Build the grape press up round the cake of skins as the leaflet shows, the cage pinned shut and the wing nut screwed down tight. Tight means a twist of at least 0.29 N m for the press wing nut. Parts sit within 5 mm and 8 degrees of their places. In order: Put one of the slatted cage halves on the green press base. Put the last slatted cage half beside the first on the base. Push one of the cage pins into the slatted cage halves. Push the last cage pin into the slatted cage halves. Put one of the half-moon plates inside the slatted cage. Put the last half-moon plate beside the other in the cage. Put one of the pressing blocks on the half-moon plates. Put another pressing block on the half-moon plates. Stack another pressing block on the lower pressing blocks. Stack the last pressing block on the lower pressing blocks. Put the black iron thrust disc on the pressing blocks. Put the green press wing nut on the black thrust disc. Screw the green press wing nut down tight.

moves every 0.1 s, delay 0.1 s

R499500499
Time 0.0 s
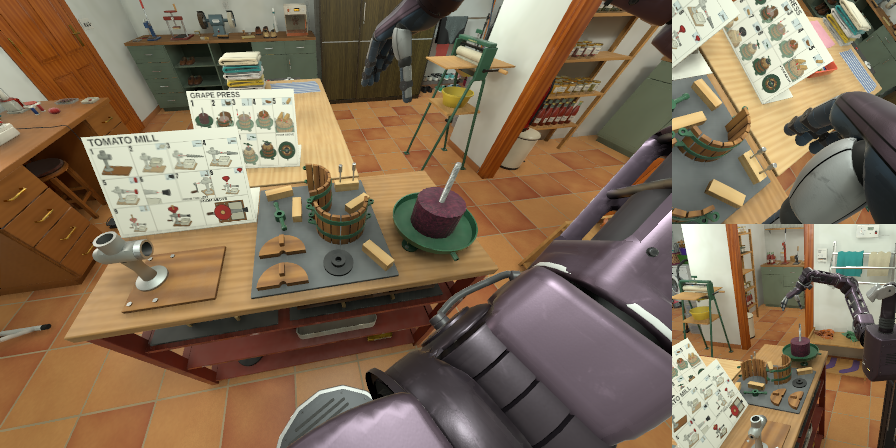C547 R522529357500600500444500583081t513490603i518589604m503590605r489590602l476588586e584508297

hold
Ri501500500r500491501l500498501
Rm501500500r500464495l502480506
Ri502500500m502500500r502446473l505455497
Rr502455456l506448474
Rl504465460
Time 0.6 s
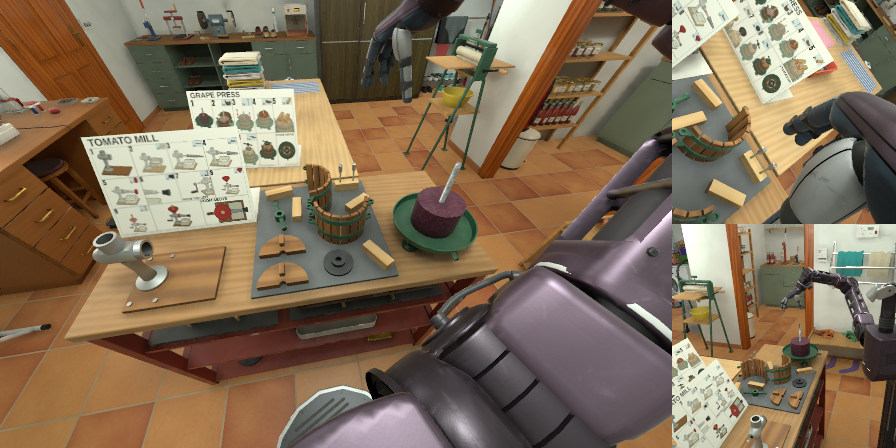C547 R522529357500600500444500583081t513490603i519589604m505590605r491537579l480545584e584508297

hold
Rl500499486
Rr500500498l501500498
R499498499r500501497l500500498
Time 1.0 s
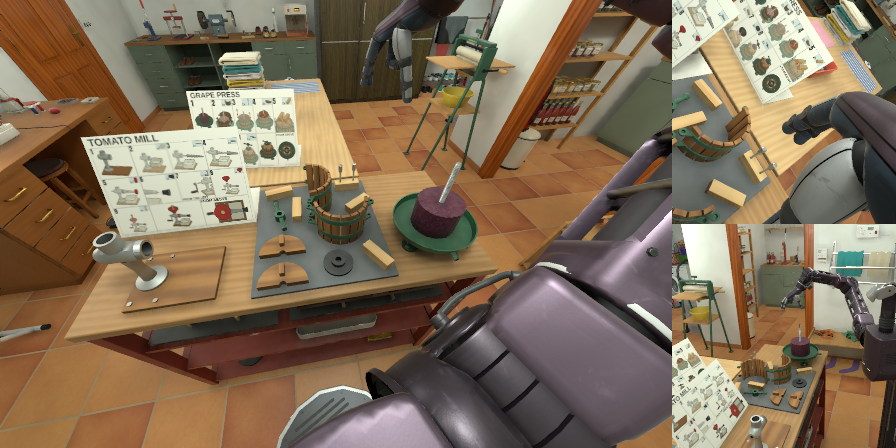C547 R522529357500600500444500583081t513489603i520589604m505590605r491533559l482532552e584508297

R499493499r500501497l501500498e500494500
R499487499e500488500
R499480499l500500499e500482501
R499475499r500500499e499478501
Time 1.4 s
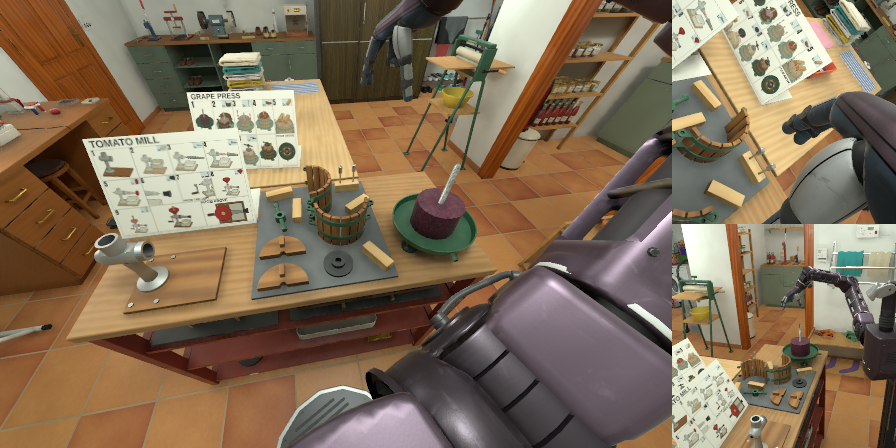C547 R522529357500600500444500583081t513489603i520589604m505590605r491534556l483532551e583506297

R499472500e499475500
R498474500e500476500
R498475499e500477500
R499478499e501479500
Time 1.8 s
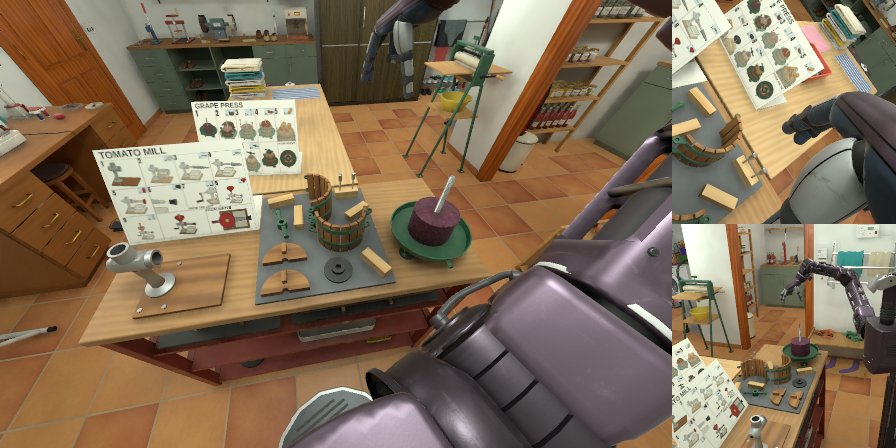C547 R522527357500600500444500583081t513489603i520589604m505590605r491534556l482532550e583506297

R499478499e501479500
R499478499e501479500
R499477499e500478500
R499478499e501480501
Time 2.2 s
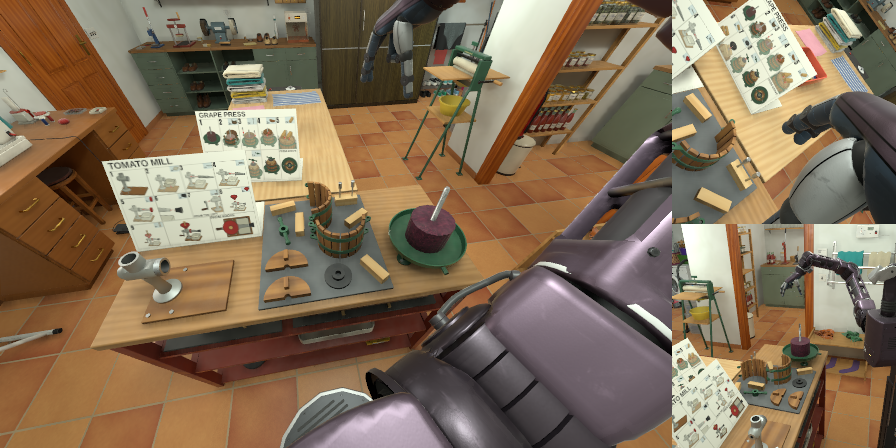C547 R522527357500600500444500583081t513489603i520589604m505590605r491534556l482532550e583506297

R499478500e501480501
R499478500e500479501
R499478499e500478500
R499479499e501479500
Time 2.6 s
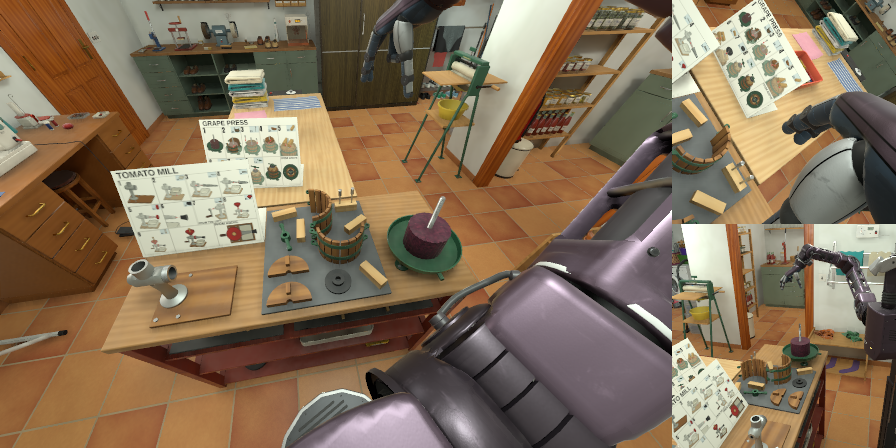C547 R522527357500600500444500583081t513489603i520589604m505590605r491534556l482532550e583506297

R499478499e501479500
R499478499e501479501
R498481499e502480501
R498486499e503485501
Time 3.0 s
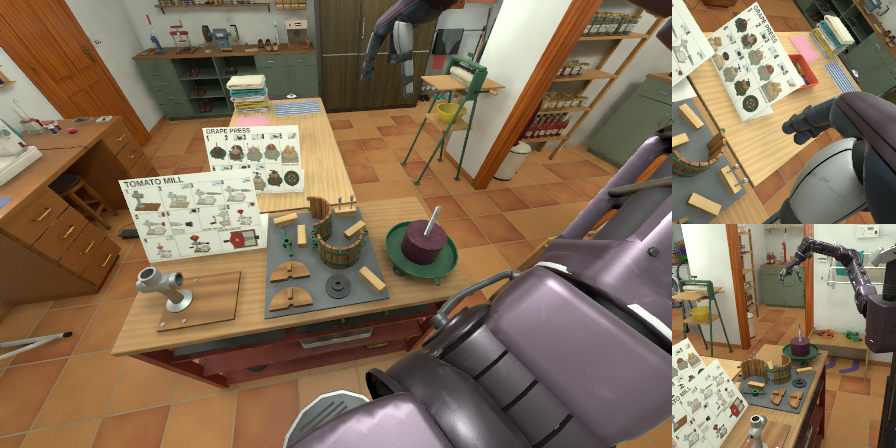C547 R522528357500600500444500583081t513489603i520589604m505590605r491534556l482532550e583506297

hold
hold
hold
hold
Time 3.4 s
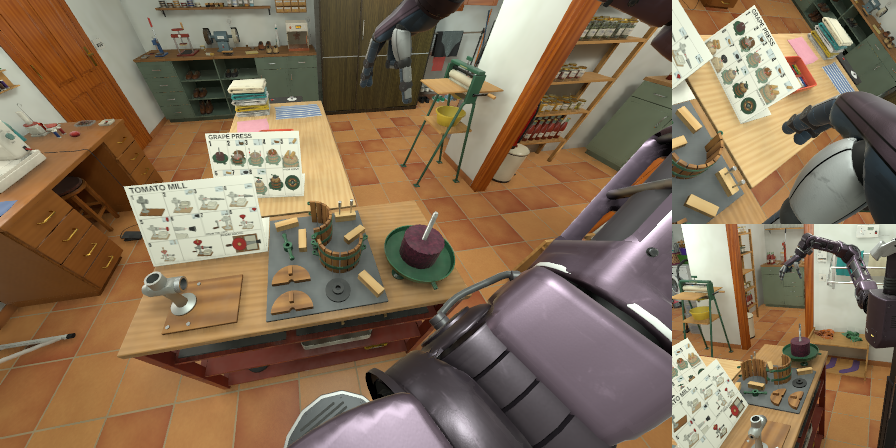C547 R522529357500600500444500583081t513489603i520589604m505590605r491534556l482532550e583508297

hold
B503498499
B513493495
B527485489
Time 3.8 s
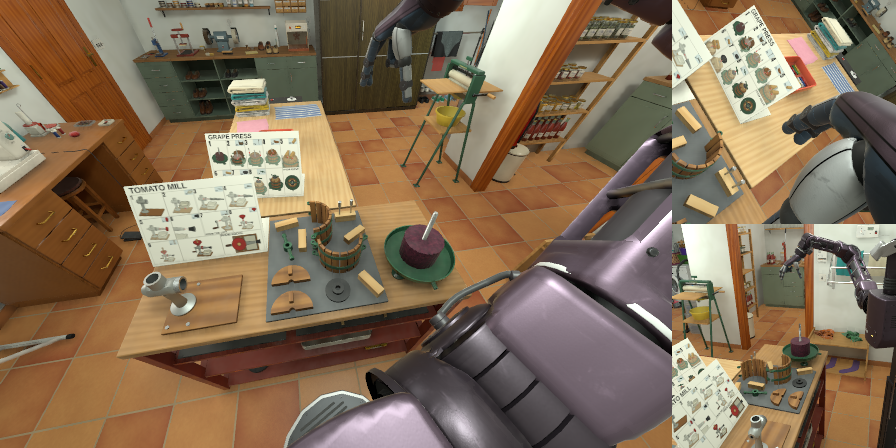C547 R522528357500600501444499583081t513489603i520589604m505590605r491534556l482532550e583508298

B539478484
B543475482
B539478484
B529484488
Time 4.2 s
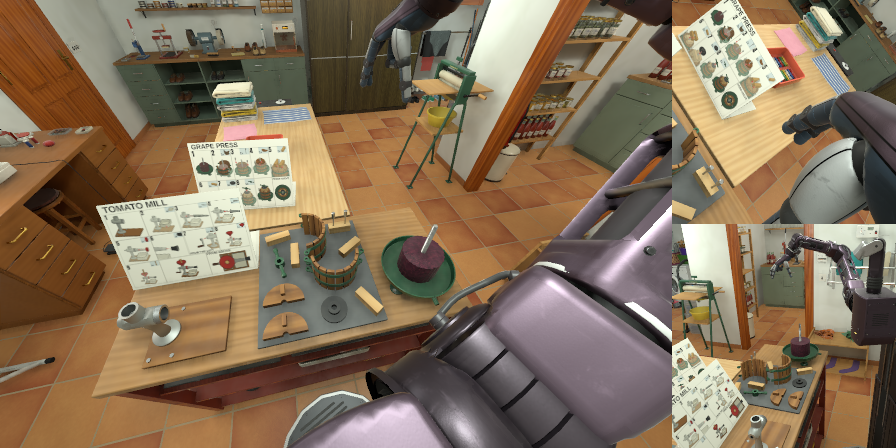C548 R522530357500600499444501583081t513489603i520589604m505590605r491534556l482532550e583508293

B514492495
hold
hold
hold
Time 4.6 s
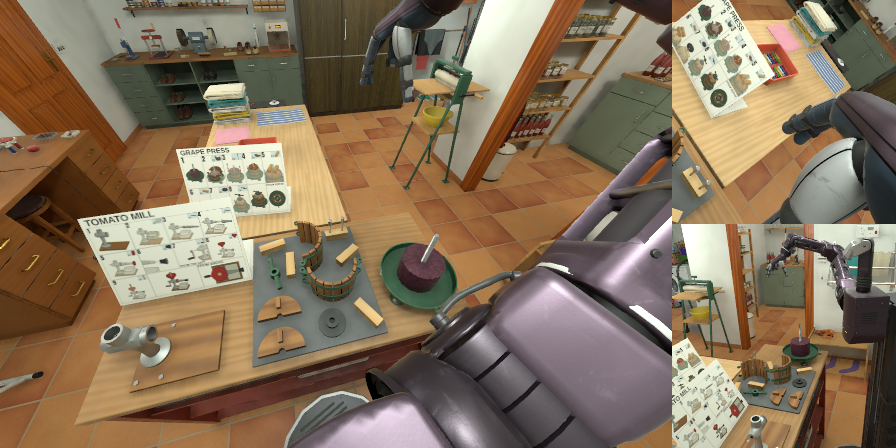C547 R522528356500600500444500583081t513489603i520589604m505590605r491534556l482532550e584508297

hold
hold
hold
hold
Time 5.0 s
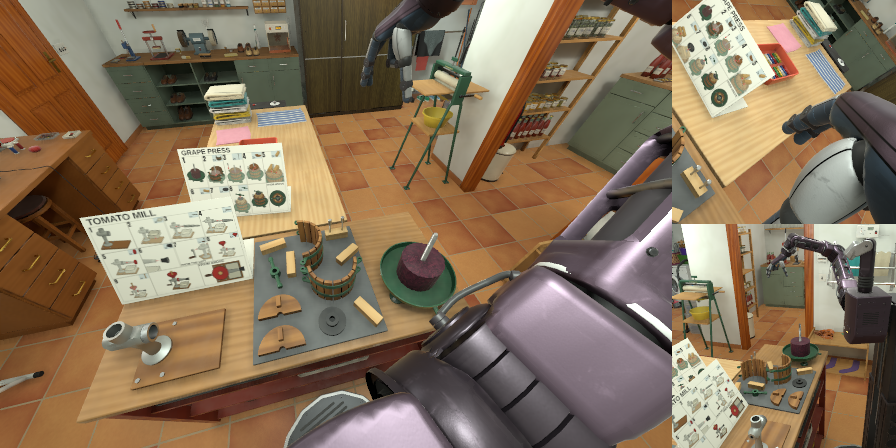C547 R522529357500600500444500583081t513489603i520589604m505590605r491534556l482532550e583508296

hold
R499499498
R499501500499501502500
R499503501497503505500
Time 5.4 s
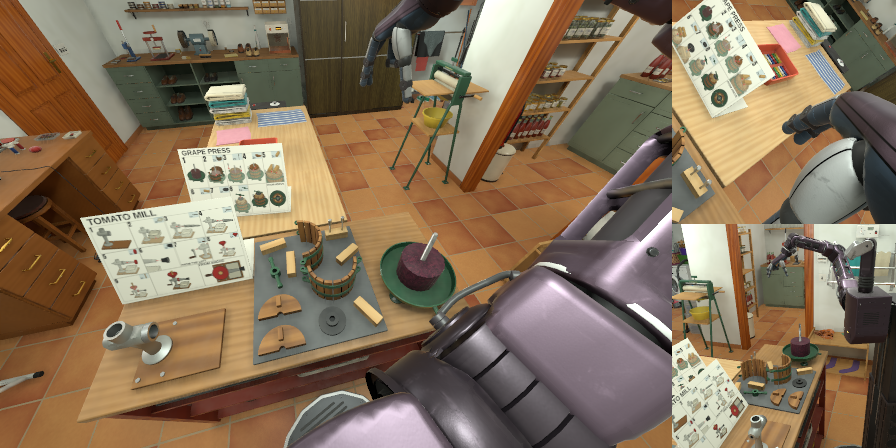C547 R522529357498600499445500583081t513489603i520589604m505590605r491534556l482532550e584508297

R499505501494506509500
R498506501492509513500e506508500
R497508501489511517500e508510500
R496509501486513521500e510514501
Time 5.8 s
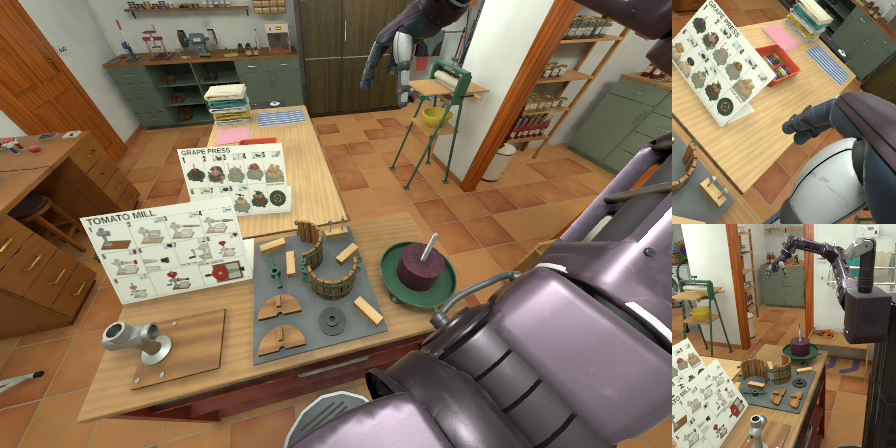C547 R521532357482598490454501589081t513489603i520589604m505590605r491534556l482532550e586511297

R496510503482516524500e512519502
R496511505479519528500e512522503
R495510507475521531500e512525504
R494510509471522534500e512527504
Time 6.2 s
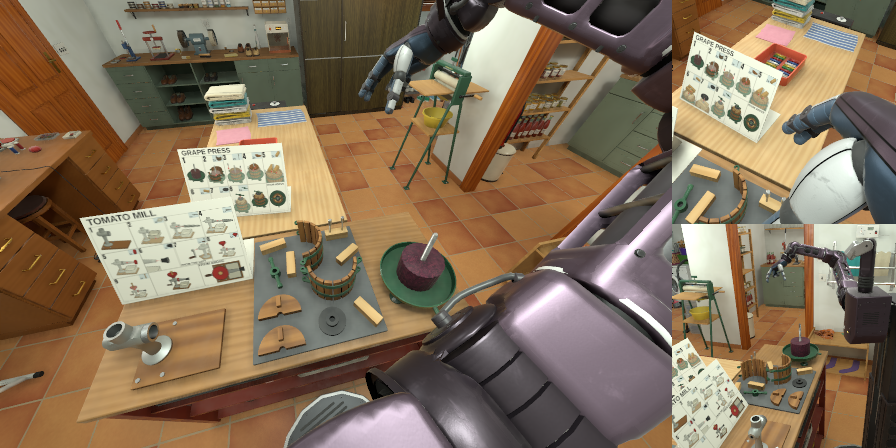C547 R519535359443578473475514596081t513489603i520589604m505590605r491534556l482532550e590519298

R493510512466524536500e511530505
R493511515461526538500e510535507
R494513519456526540500e508536508
R494515523451525541500e505538509
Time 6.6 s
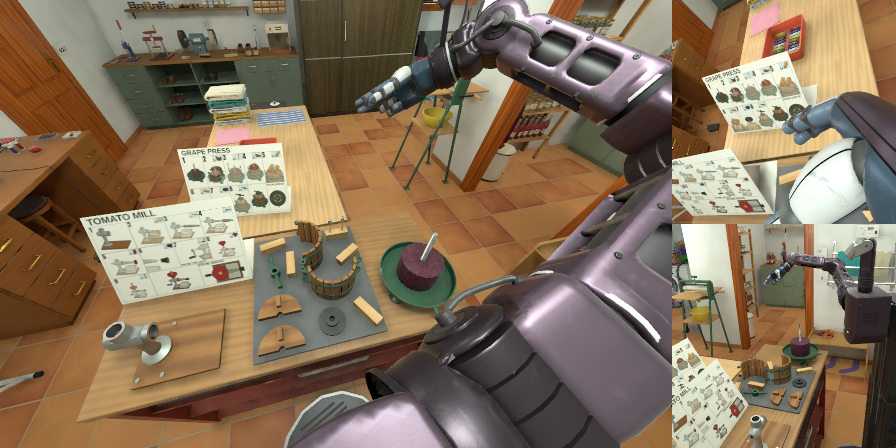C547 R515538365406522473489555583081t513489603i520589604m505590605r491534556l482532550e594532301

R494519527446525542500e501539512
R492525530441523542500e498541513
R490532531437522543500e495540514
R486542532433519542500
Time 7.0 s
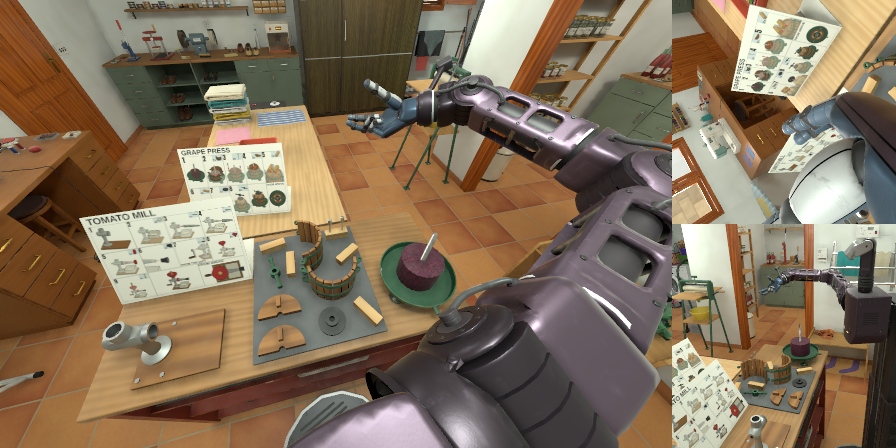C547 R512547380414454523458589519081t513489603i520589604m505590605r491534556l482532550e594547305

R481552530428517541500e486542517
R473560526425514541500e480537519
R465566518423513538500e477533518
R456574508421510536500e473535518
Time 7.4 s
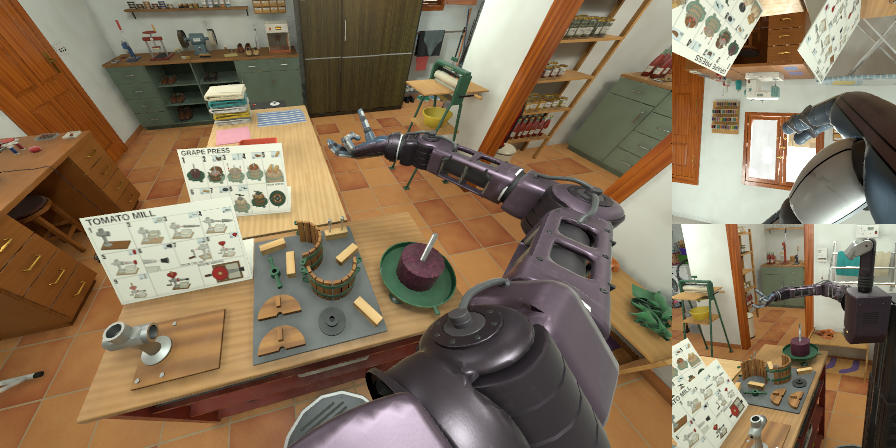C547 R504568391444466576420547463081t513489603i520589604m505590605r491534556l482532550e586564312

R447577497419509534500e469531519
R440577485420509530500
R435575474420509525500
R437569468422511520500
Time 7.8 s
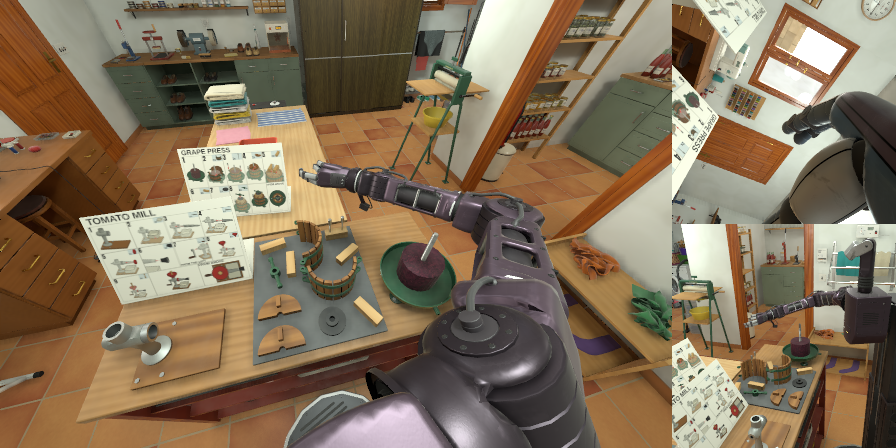C547 R482602386455541579412464469081t513489603i520589604m505590605r491534556l482532550e572575320

R446560471426517514500
R461551483431527507500e459499519
R480538500438536500500e461486520
R497525512446544495500e463475520
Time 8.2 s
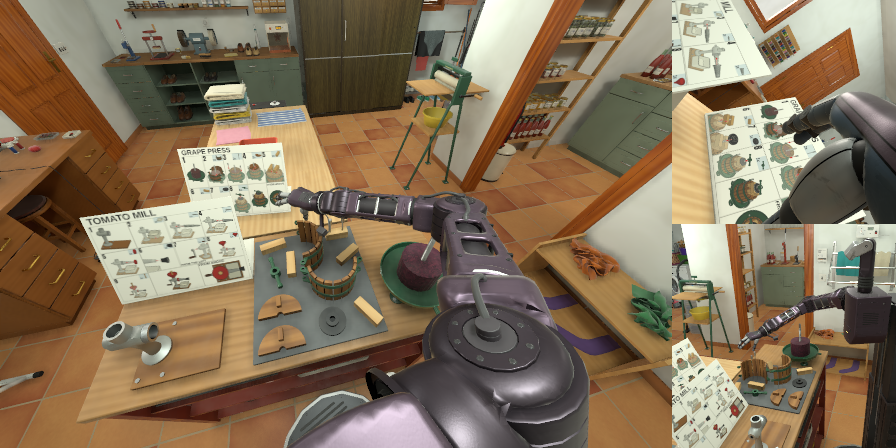C547 R466627379468592521424462553081t513489603i520589604m505590605r491534556l482532550e556576328

R508514516454549492500e465471518
R514507513461551492500e467469515
R515503506466551493500e470470511
R515501499471550494500e472472508
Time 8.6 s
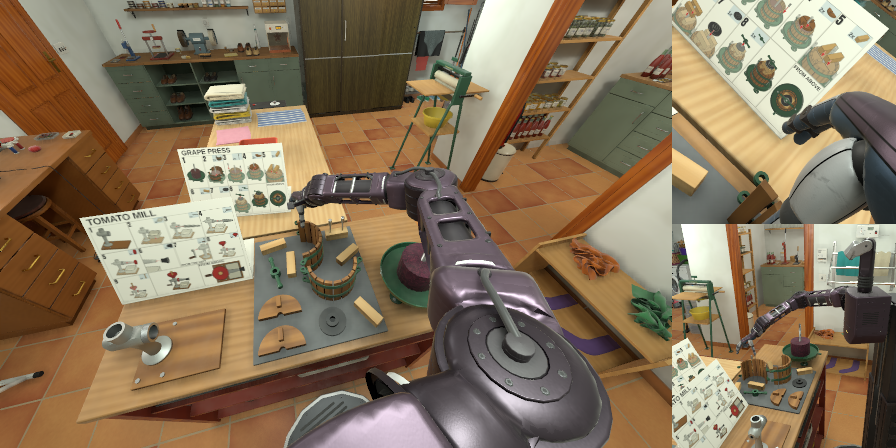C547 R471630382479597489470504595081t513489603i520589604m505590605r491534556l482532550e543564333

R514500494475549494500e471474506
R513497492480547494500e473477504
R513494492485545494500e477479502
R514492493489542493500e478480501
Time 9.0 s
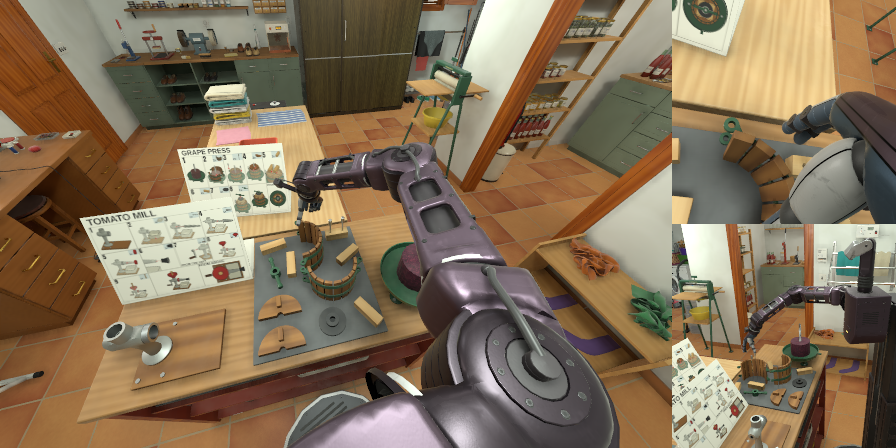C547 R476629380474593476534533588081t513489603i520589604m505590605r491534556l482532550e533555335

R514489494492540492500
R513487495495536492500
R512487495498533492500
R511486495499529492500
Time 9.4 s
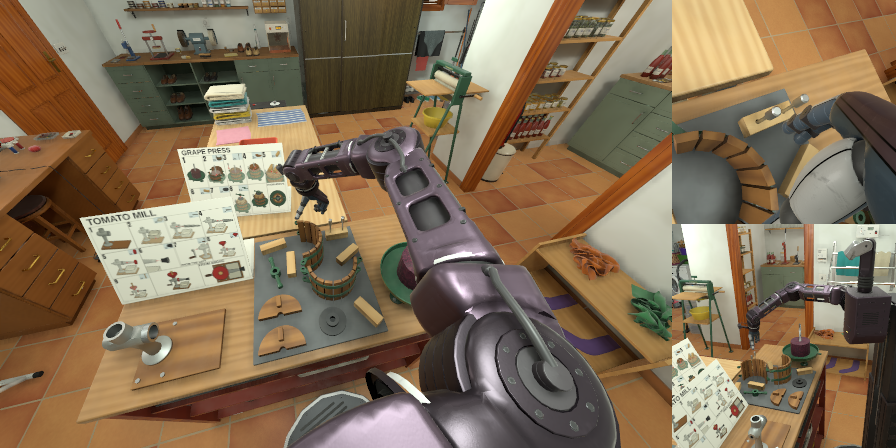C547 R482624379473595484579532552081t513489603i520589604m505590605r491534556l482532550e527550335

R510486496500525493500
R508487496501520494500e480475496
R506489497502516495500e480473495
R505489498502513496500e486482496
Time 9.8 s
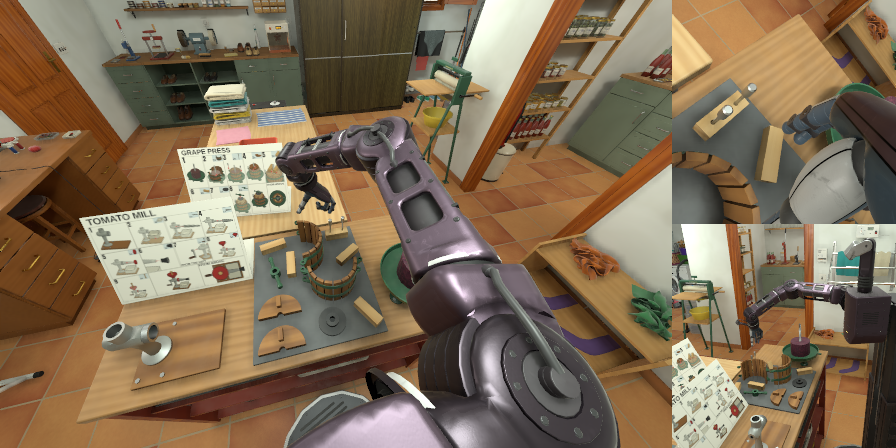C547 R485620378476597492592525531081t513489603i520589604m505590605r491534556l482532550e520543333

R504494497501509497500
R503496499
hold
R499499498500500500500
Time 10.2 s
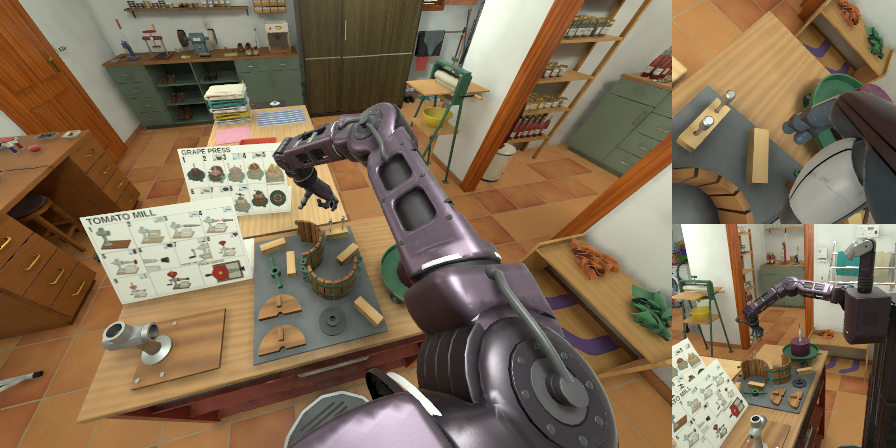C547 R487618378478597494594523524081t513489603i520589604m505590605r491534556l482532550e519541333

hold
hold
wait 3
R500499497
hold
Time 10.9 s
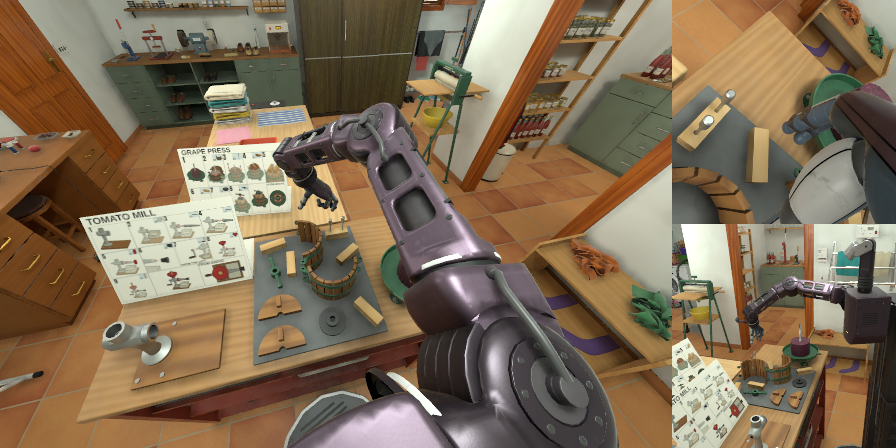C547 R486618378478597494594523524081t513489603i520589604m505590605r491534556l482532550e519541333

hold
hold
R500512499t500509501i500488501m500491500
R501526499t500512501i500485501m500488500
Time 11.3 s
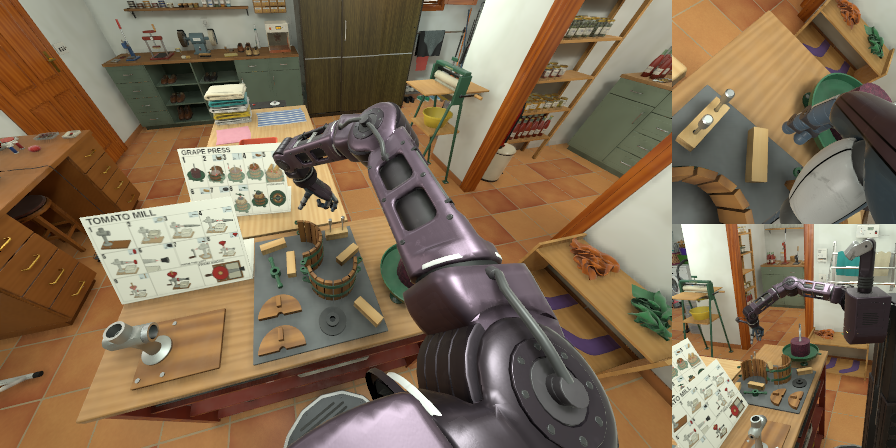C547 R487619378478597494594523524081t513491604i520587605m505588605r491534556l482532550e519542333

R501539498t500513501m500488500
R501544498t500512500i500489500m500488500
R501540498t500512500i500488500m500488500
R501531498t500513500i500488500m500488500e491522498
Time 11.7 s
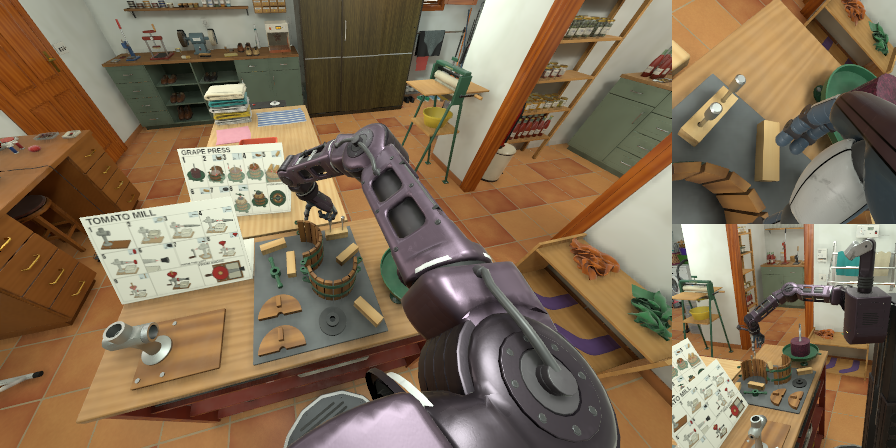C547 R487636378478597494594523524051t513507605i520569606m505572605r491534556l482532550e517554333

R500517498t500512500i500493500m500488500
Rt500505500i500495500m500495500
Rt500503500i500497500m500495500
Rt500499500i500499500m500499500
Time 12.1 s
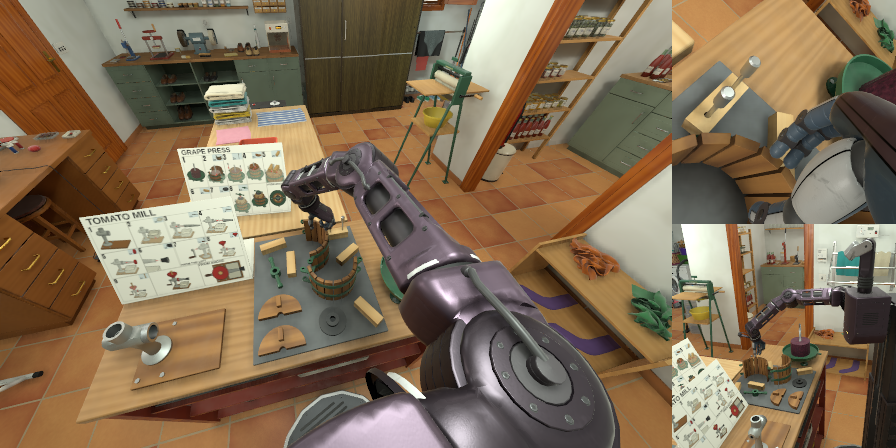C547 R487640378478597494594523524033t513517605i520561606m505562605r491534556l482532550e515556333

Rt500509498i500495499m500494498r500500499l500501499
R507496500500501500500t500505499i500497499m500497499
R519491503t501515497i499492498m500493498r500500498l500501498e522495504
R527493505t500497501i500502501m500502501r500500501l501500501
